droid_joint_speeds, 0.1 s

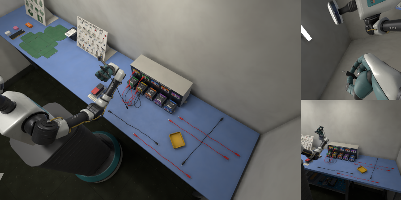R joints 42 -4 72 -158 -108 165, 423 -183 548, -2 -54 84, -100 2 -1, 1, tips 18 35 106, 18 57 108, 7 45 63, -10 43 56, -22 42 51. Torso joints 442. Base. Camera 134 -737 1207, 38 31 -87, 60 -80 -3

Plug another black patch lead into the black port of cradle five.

[0.00, 0.00, 0.00, 0.00, 0.00, 0.00, 1.00, 0.000, 0.000, 0.000, 0.000, 0.000, 0.000, 0.000, 0.000, 0.000, 0.000, 0.000, 0.000, 0.000, 0.000, 0.000, 0.000, 0.000, 0.000, 0.00]
